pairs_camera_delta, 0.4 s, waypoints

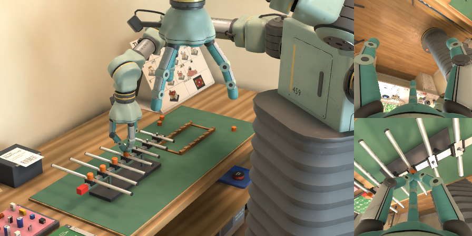R -150 85 1747, -1 92 40, 100 3 -3, 0, tips 0 -7 147, 8 4 147, -5 4 147. L 16 -50 1041, -1 92 40, -38 -38 85, 142, tips 0 82 147, 71 -41 147, -71 -41 147. Base. Camera 906, 1 -92 -40

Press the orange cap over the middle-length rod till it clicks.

R: position x=+5 y=-30 z=+21 rotation rx=+0.0 ry=+0.0 rz=-0.3 grip=+25 thumb thumb_x=+0 thumb_y=-13 thumb_z=+0 index index_x=+10 index_y=+6 index_z=-1 middle middle_x=-14 middle_y=+7 middle_z=-1 | L: position x=-4 y=+0 z=+1 rotation rx=+0.0 ry=+0.1 rz=-0.2 | base forward=+0 left=+0 turn_left=+0.0
